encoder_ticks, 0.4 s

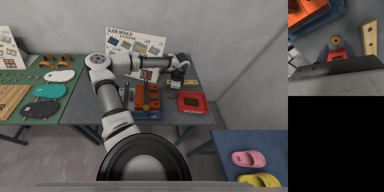R joints -32 94 99 108 -91 -80 25, 686 -174 43, 0 0 -100, 98 -19 0, 48. Torso joints 649. Base. Head 0 54. Camera 243 0 611, 58 0 -81, 0 -100 0
1686,3119,3180,3277,1016,1140,2336,48,649,0,0,2048,2049,2666

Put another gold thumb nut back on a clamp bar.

1687,3112,3188,3276,1025,1146,2330,48,650,0,0,2048,2047,2666
